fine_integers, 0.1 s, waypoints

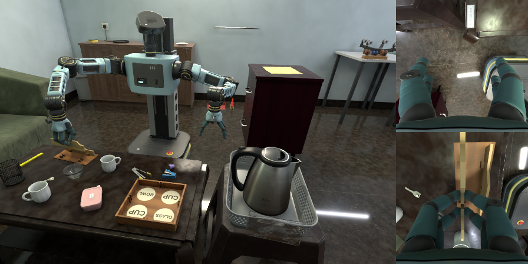R 556 -287 528, 1 0 -100, -99 10 -1, 0, tips 19 -7 130, 19 8 131, -19 8 131, -19 -7 130. L 354 445 565, 0 0 -100, 0 -100 0, 112, tips 19 66 131, 19 -66 131, -19 -66 131, -19 66 131. Base. Camera 1362 547 1117, -87 -16 -47, -19 98 2
55646,-28720,52780,-21011,23277,-86,0,1858,-684,12971,1857,814,13070,-1857,785,13073,-1857,-719,13049,35381,44545,56500,31407,-20,-35,11170,1857,6611,13103,1857,-6615,13101,-1857,-6614,13101,-1857,6615,13100,0,0,0

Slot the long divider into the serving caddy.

55647,-28762,53317,-20963,23434,95,0,1858,1951,11153,1857,-3169,9684,-1857,-3165,9706,-1857,3222,9691,35376,44596,56593,31415,-21,-15,11170,1857,6612,13103,1857,-6615,13101,-1857,-6614,13101,-1857,6615,13100,12,-44,1
